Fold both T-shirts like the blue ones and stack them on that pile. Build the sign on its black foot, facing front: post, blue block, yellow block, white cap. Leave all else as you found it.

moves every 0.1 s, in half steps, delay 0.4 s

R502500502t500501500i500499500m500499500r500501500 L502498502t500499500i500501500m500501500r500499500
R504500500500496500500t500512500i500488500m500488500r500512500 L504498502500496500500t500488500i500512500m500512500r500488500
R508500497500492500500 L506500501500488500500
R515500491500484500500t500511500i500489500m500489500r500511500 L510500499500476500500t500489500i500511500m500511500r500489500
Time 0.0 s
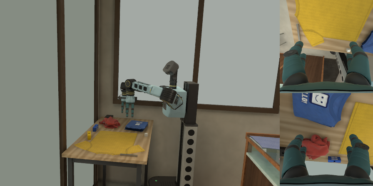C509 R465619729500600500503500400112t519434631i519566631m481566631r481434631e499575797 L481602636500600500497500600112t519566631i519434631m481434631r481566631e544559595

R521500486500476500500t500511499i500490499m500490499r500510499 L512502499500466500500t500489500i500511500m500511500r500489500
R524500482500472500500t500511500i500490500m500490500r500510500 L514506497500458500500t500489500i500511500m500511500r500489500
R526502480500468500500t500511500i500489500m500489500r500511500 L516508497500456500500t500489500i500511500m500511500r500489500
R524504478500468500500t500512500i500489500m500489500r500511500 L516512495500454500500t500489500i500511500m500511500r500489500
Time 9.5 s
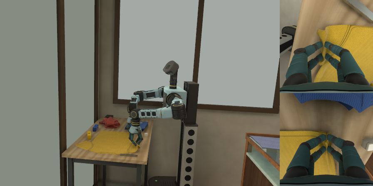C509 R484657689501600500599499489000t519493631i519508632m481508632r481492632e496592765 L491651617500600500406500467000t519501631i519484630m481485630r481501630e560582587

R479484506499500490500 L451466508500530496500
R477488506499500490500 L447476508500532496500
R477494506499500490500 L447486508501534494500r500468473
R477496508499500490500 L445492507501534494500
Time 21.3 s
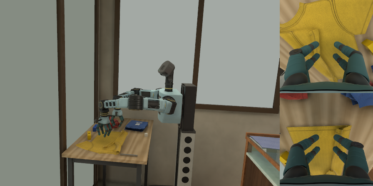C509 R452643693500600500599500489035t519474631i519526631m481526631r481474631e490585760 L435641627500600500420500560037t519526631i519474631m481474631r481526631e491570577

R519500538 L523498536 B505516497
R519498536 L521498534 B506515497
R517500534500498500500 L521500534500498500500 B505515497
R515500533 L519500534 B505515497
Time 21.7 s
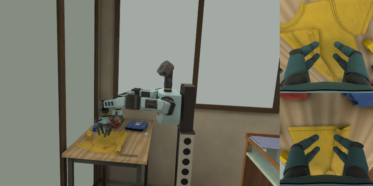C509 R452643693500600499599500488035t519474631i519526631m481526631r481474631e491585760 L435641628500600500420500560037t519526631i519474631m481474631r481526631e486568573

R515500533 L519498532 B505514497
R517498532500498500500 L520498530502498500500 B505513498
R515498531 L520498530 B505513498
R516498529 L518498530 B504513497
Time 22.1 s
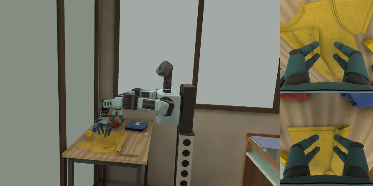C509 R452643693500600500599500489035t519474631i519526631m481526631r481474631e493585759 L435641628500600499420500560037t519526631i519474631m481474631r481526631e482568569

R514498527500498500500 L518498526500498500500 B504512497
R514498525 L516498525 B504511498
R512500525e515490515 L516500523 B504510498
R510500523e515490515 L514500523 B503510498
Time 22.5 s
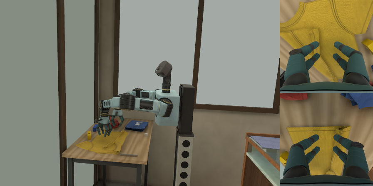C509 R452643694500600500599500489035t519474631i519526631m481526631r481474631e495585758 L435641628500600500420500559037t519526631i519474631m481474631r481526631e478568566

R510500521e513492513 L514500521 B503509498
R512498519e513502511 L514498519 B503509499
R510498519e513504511 L513498517500498500500 B503508499
R509498517500498500500e511502509 L511498515 B503507499
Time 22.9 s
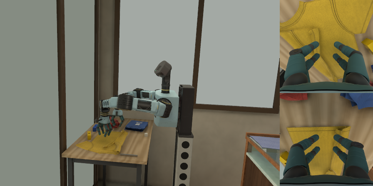C509 R453643694500600499599500489035t519474631i519526631m481526631r481474631e496584757 L435641628500600500420500559037t519526631i519474631m481474631r481526631e475567565

R509498515 L511500513 B502506498
R509500513 L509500513 B502505498
R509500513 L509500511 B502505499
L507498509 B501504500
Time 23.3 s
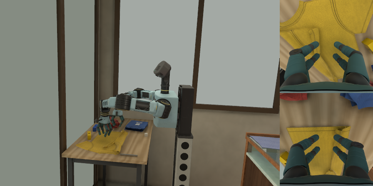C509 R453643694500600499599500489035t519474631i519526631m481526631r481474631e498584756 L435640628500600500420500559037t519526631i519474631m481474631r481526631e472567563

R503500506 L505500506 B501503500
R504498504 L506498504 B501502499
L504498504
hold
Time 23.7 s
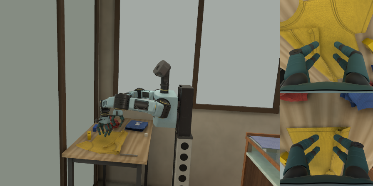C509 R453643694500600499599500489035t519474631i519526631m481526631r481474631e499584756 L436640628500600500419500559037t519526631i519474631m481474631r481526631e471567563

R504498502
hold
hold
hold
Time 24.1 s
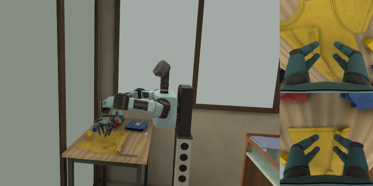C509 R453643695500600499599500489035t519474631i519526631m481526631r481474631e499584756 L436641629500600500420500559037t519526631i519474631m481474631r481526631e470567563

B501500500
B506501500
B515501500
B519501500
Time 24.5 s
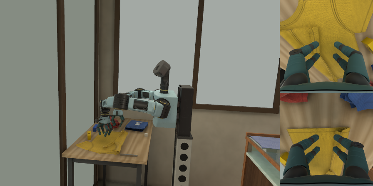C509 R453643695500600499599500489035t519474631i519526631m481526631r481474631e499584756 L436640629500600500420500559037t519526631i519474631m481474631r481526631e470567563

B514501500
hold
hold
hold
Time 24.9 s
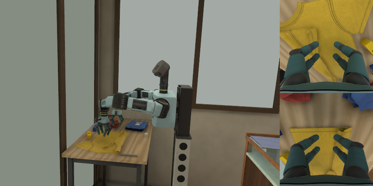C509 R448643695500600499599500489035t519474631i519526631m481526631r481474631e494584756 L431640629500600500420500559037t519526631i519474631m481474631r481526631e465567563

hold
hold
hold
hold
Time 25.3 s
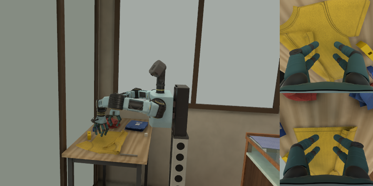C509 R448643695499600499599500489035t519474631i519526631m481526631r481474631e493584756 L430640629500600500420500559037t519526631i519474631m481474631r481526631e464566563

hold
R504500498 L504500498
R502512500e498512498 L502512498e498514502
R500530500e498528498 L500530500e498528504
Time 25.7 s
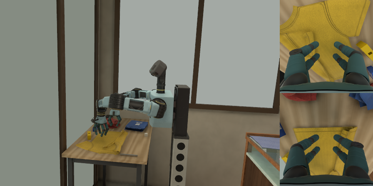C509 R447643695500600499599500489035t519474631i519526631m481526631r481474631e493584756 L429641629500600500420500559037t519526631i519474631m481474631r481526631e464567563

R500546500e498542498 L500546500e498544504
R502552498e498552498 L502554500e498552504
R502548498e498550498 L502548498e500552502
R502532498e498540498 L502532498e500542500
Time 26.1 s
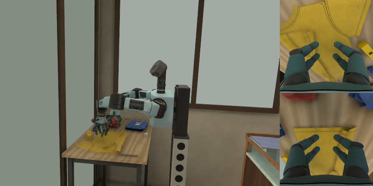C509 R447645695500600499599500489035t519474631i519526631m481526631r481474631e493586756 L429642629500600500420500559037t519526631i519474631m481474631r481526631e464568563

L502516498e500526502
hold
hold
hold
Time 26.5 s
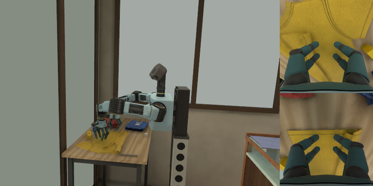C509 R447652695500600499599500489035t519474631i519526631m481526631r481474631e493593756 L429650629500600500420500559037t519526631i519474631m481474631r481526631e464575563

hold
R484500501t500501500i500499500m500499500r500501500 L482500500t500495500i500505500m500505500r500495500
R464498501t500507498i500489497m500489497r500511497 L458500500
R438498503t500505500i500496500m500496500r500505500 L428500502t500499500i500502500m500502500r500499500
R415496503t500507498i500489497m500489497r500511497 L403502504500498500500t500495499i500509498m500509498r500491498
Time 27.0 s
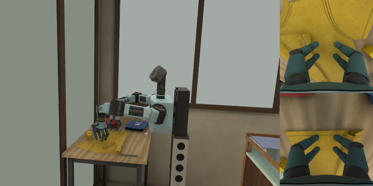C509 R447653695500600499599500489035t519474631i519526631m481526631r481474631e493594756 L429650629500600500420500559037t519526631i519474631m481474631r481526631e464577563

R403498506502498500500t500515495i500479492m500478492r500522492 L387504504t500499500i500501500m500501500r500499500
R399498505t500503499i500496499m500496499r500504499 L383506506t500495499i500507498m500507498r500493498
R407502506t500494502i500508503m500508503r500492503 L389512507t500501501i500498501m500498501r500502501
R417508505e460498452 L401520508
